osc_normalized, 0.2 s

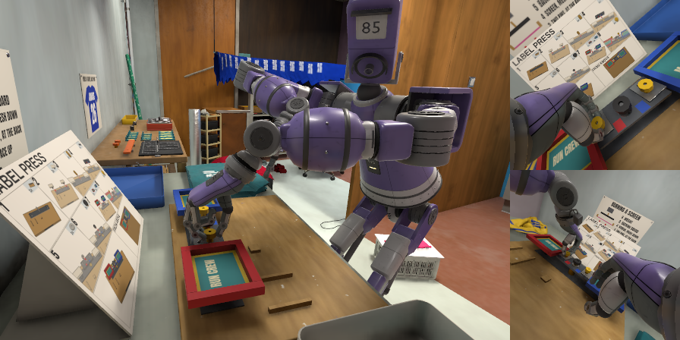R 487 -40 158, 29 11 -95, 96 -2 29, 36, tips 15 21 124, 24 72 126, 6 72 126, -10 40 66. L 696 93 95, 0 1 -100, -92 40 0, 18, tips 16 -27 123, 23 -61 125, 6 -59 124, -10 -40 63. Base. Camera 916 589 390, -53 -80 -29, -84 54 3

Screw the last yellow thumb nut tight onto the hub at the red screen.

[0.000, 0.000, 0.000, 0.000, 0.000, 0.000, 0.25, 0.000, 0.000, 0.000, 0.000, 0.000, 0.000, 0.000, 0.000, 0.000, 0.000, 0.000, 0.000, 0.000, 0.000, 0.000, 0.007, -0.004, -0.474, 0.97, 0.002, -0.033, -0.011, -0.005, 0.044, -0.006, -0.005, 0.034, -0.004, 0.000, 0.000, -0.007, 0.000, 0.000, 0.000]
